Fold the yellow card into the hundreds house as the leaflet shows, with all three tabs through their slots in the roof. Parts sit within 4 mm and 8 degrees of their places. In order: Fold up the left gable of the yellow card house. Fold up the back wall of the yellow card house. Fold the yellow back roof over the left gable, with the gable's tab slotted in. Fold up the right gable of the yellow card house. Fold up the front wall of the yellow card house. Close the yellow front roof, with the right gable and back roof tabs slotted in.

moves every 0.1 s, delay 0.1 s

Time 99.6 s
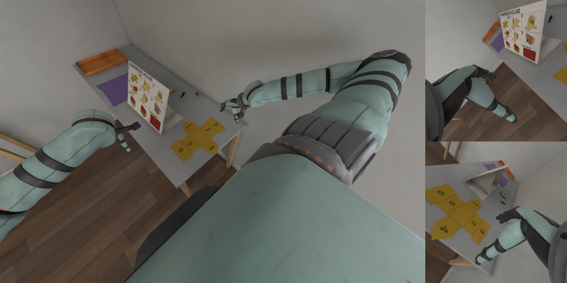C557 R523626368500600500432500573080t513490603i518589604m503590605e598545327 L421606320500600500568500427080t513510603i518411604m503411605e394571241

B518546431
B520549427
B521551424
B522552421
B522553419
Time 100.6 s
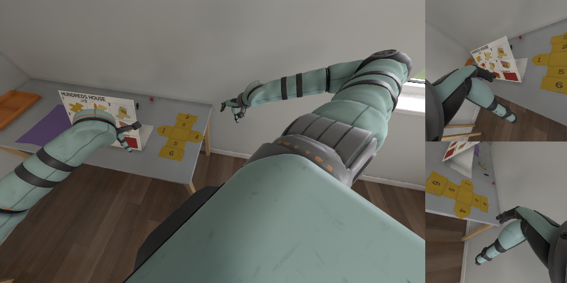C557 R524625369500600500432500573080t513490603i518589604m503590605e599545327 L422606320500600500568500427080t513510603i518411604m503411605e395571242

B520547429
B518545433
B516541439
B515537445
B513533451
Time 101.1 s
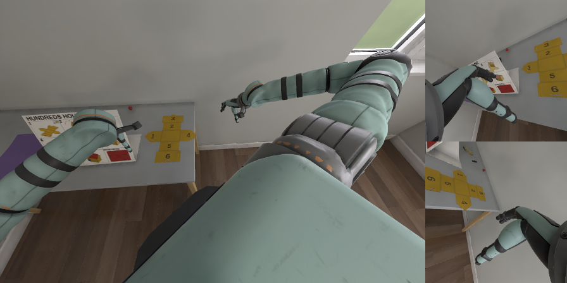C557 R524625369500600500432500573080t513490603i518589604m503590605e600545327 L422606320500600500568500427080t513510603i518411604m503411605e396571242

B511529457
B509524464
B507518472
B504513480
B502508489
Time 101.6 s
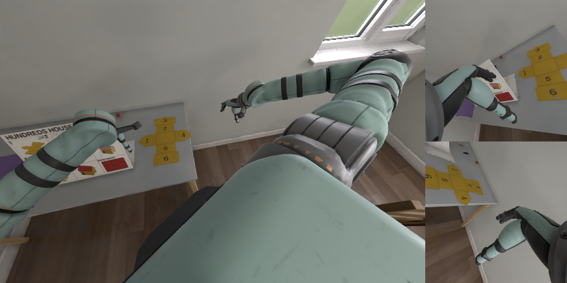C557 R524625368500600500432500573080t513490603i518589604m503590605e600545327 L422606320500600500568500427080t513510603i518411604m503411605e396571241

hold
hold
hold
hold
hold
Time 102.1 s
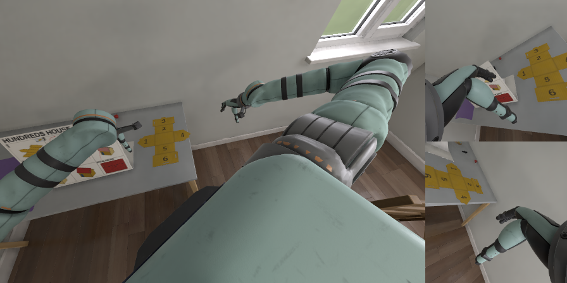C557 R524626368500600500432500573080t513490603i518589604m503590605e599545326 L422606320500600500568500427080t513510603i518411604m503411605e395571241

hold
hold
hold
hold
R500499499 L500499499
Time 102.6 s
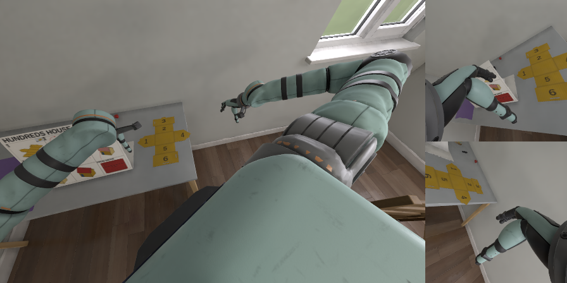C557 R524626368500600500432500573080t513490603i518589604m503590605e599545327 L422606320500600500568500427080t513510603i518411604m503411605e395571241

R500503498e500505500 L500503499e501507500
R500509498e499509501 L500509498e501515501
R500515498e499514501 L500516498e500522501
R499519499e499519501 L499520499e500526501
R499523499e499525501 L499524499e501529501
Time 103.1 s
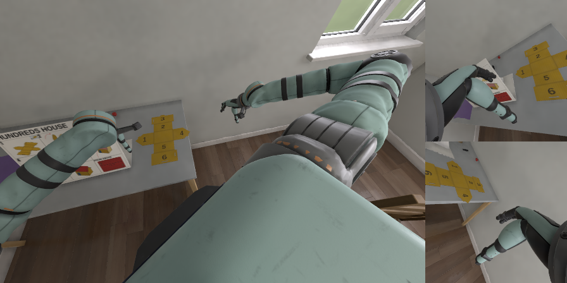C558 R524626367500600500432500573080t513490603i518589604m503590605e600545326 L422607319500600500568500427080t513510603i518411604m503411605e396573240

R500523499e499524501 L500524499e500528501
R501520499e499519501 L501520498500500500500e499525502
R501518498e498517502 L500517498e499524503
R500517498e498517502 L500518498e499524503
R500518498e498518502 L500519499e499524503
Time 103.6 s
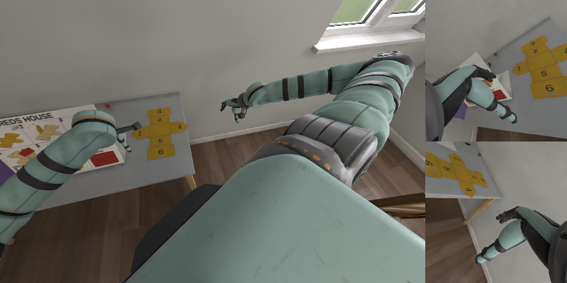C559 R527627365500600500432500573080t513490603i518589604m503590605e602545324 L425608317500600500568500427080t513510603i518411604m503411605e398576238

R499518499500500500500e498519502 L499519499e498524503
R500518499e498518502 L500518499e498524503
R500518499e498518501 L500517499e498524504
R500518498e499519501 L500518498e498524504
R500518498e499520500 L500519498e497524504
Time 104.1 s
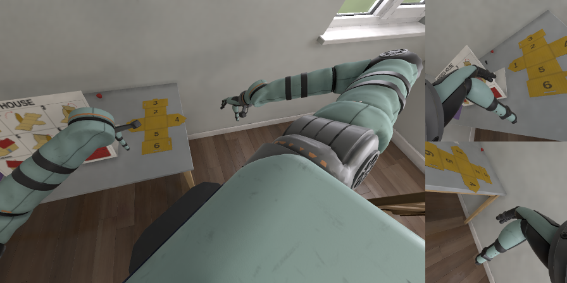C560 R530626362500600500432500573080t513490603i518589604m503590605e604543321 L428607314500600500568500427080t513510603i518411604m503411605e400577237

R500518499e500522499 L500518498e497525504
R500518499e501524498 L500518499e498525505
R500515498e502522497 L500515499e497523506
R500509498e502517496 L501508498e496518506
Re502511496 Le498509504
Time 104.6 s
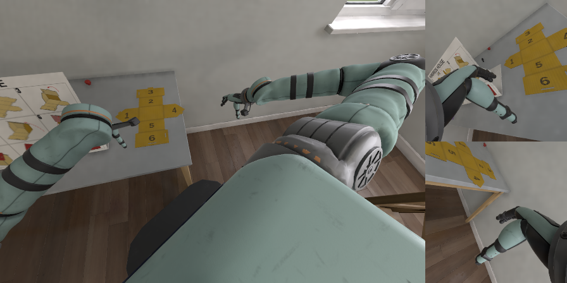C562 R534623357500600500432500573080t513490603i518589604m503590605e609542315 L432604309500600500568500426080t513510603i518411604m503411605e401577235

hold
R501498498
hold
hold
R500499499
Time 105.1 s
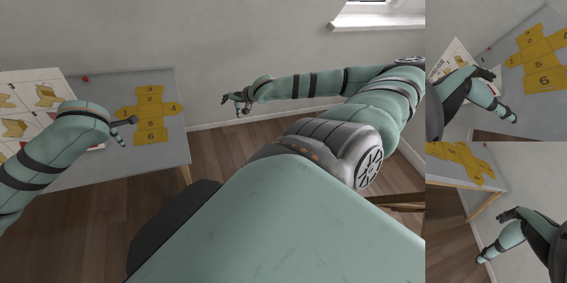C562 R534622357500600500432500573080t513490603i518589604m503590605e609542315 L432603309500600500568500426080t513510603i518411604m503411605e401577236

Lm500503500
Li498500500m500520498
Li496500500m500543483
Li496500500m501546463
Li497500500m502528463
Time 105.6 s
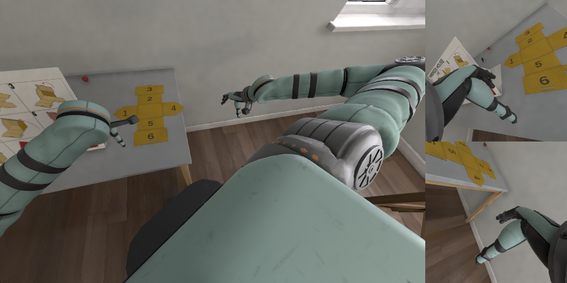C562 R534622357500600500432500573080t513490603i518589604m503590605e609542314 L432603309500600500568500426066t513510603i514411604m504453588e401577236

Lm501510478
hold
Lm500501496
hold
Rm500497500
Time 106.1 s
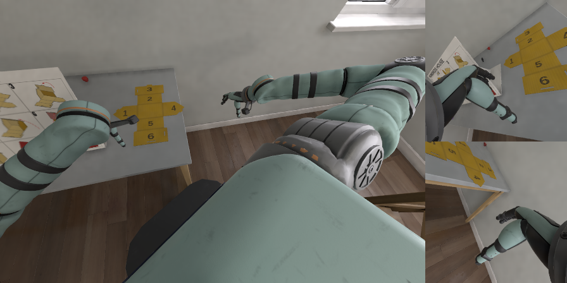C562 R534622357500600500432500574080t513490603i518589604m503590605e609542314 L432603309500600500568500426061t513511603i513411604m505463564e401577236

Ri498500500m500480498
Ri496500500m501457483
Ri496500500m502454463
Ri497500500m501471463
Rm501490478
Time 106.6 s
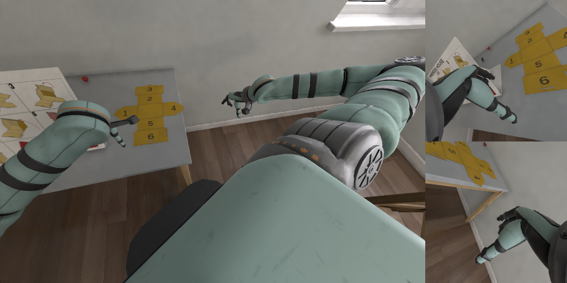C562 R534622357500600500432500574061t513490603i514589604m505539573e609542314 L432603309500600500568500426061t513511603i513411604m505463563e401577236

hold
Rm500499496
Rt500501500i500499500 Lt500499500i500501500
R492498500t500506502i500494502m500500497 L499500499501504500500t500493501i500506501
R482498501t500503501i500498501 L499501499501508500500t500490499i500511496
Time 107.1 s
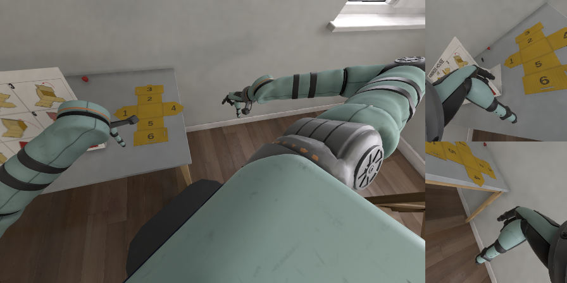C562 R533622358500600500432500574058t513491604i513587605m505537563e608543316 L432603309500600500566500425057t513508604i513414604m505463563e401578235

R472499502500501500500t500501500 L498503499501512500500t500488494i500515489
R464499503 L497504500501516500500t500487487i500513487
R457499503501501500500 L496506500502517500500t500490488i500506492
R452499504 L496507500502517500500t500497493i500503496
R449499504500501501500 L496507500502518500500t500497497i500501499
